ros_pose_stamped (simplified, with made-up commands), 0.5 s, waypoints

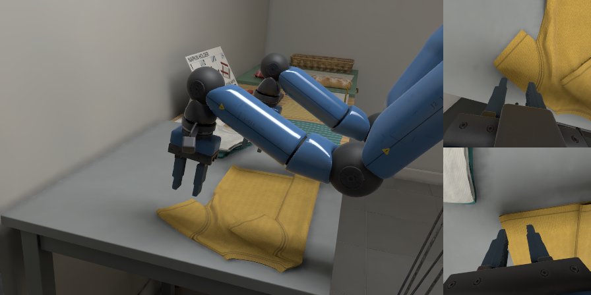R 554 -173 88, 17 1 -99, -99 0 -17, 35. L 619 146 86, 14 0 -99, -99 0 -14, 36. Base. Camera 314 917 480, 27 -90 -34, -95 -31 6
right_pose: {position: {x: 0.5541, y: -0.1731, z: 0.0878}, orientation: {x: -0.704, y: 0.705, z: -0.058, w: 0.062}}
right_gripper: {position: 0.0347}
left_pose: {position: {x: 0.6192, y: 0.1461, z: 0.0863}, orientation: {x: -0.705, y: 0.706, z: -0.052, w: 0.049}}
left_gripper: {position: 0.0361}
base: {forward: 0.0000, left: 0.0000, turn_left: 0.000}

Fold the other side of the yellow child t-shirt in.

right_pose: {position: {x: 0.5972, y: -0.1728, z: 0.0507}, orientation: {x: -0.708, y: 0.706, z: -0.002, w: 0.003}}
left_pose: {position: {x: 0.6761, y: 0.1413, z: 0.0529}, orientation: {x: -0.707, y: 0.707, z: -0.004, w: 0.001}}
base: {forward: 0.0000, left: 0.0001, turn_left: 0.000}
